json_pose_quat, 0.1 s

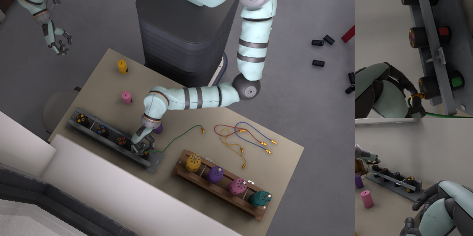R 389 -263 149, -19 68 -71, 97 26 -1, 7, tips 14 25 90, 15 54 91, 5 37 62. L 580 147 89, 44 56 -70, -80 60 -1, 0, tips 14 -31 90, 15 -47 92, 6 -37 53. Base. Camera 747 331 1312, -26 -12 -96, -48 88 2
{"right": {"position": [0.389, -0.263, 0.149], "rotation": [0.305, -0.563, -0.733, -0.230], "gripper": 0.007, "thumb": [0.014, 0.025, 0.090], "index": [0.015, 0.054, 0.091], "middle": [0.005, 0.037, 0.062]}, "left": {"position": [0.580, 0.147, 0.089], "rotation": [0.348, -0.412, 0.825, 0.166], "gripper": 0.000, "thumb": [0.014, -0.031, 0.090], "index": [0.015, -0.047, 0.092], "middle": [0.006, -0.037, 0.053]}, "base": [0.000, 0.000, 0.000]}

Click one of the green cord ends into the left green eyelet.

{"right": {"position": [0.389, -0.264, 0.149], "rotation": [0.305, -0.564, -0.733, -0.229], "gripper": 0.008, "index": [0.014, 0.054, 0.091]}, "left": {"position": [0.579, 0.149, 0.082], "rotation": [0.349, -0.388, 0.838, 0.158], "thumb": [0.018, -0.050, 0.078], "index": [0.020, -0.028, 0.078], "middle": [0.006, -0.038, 0.053]}}
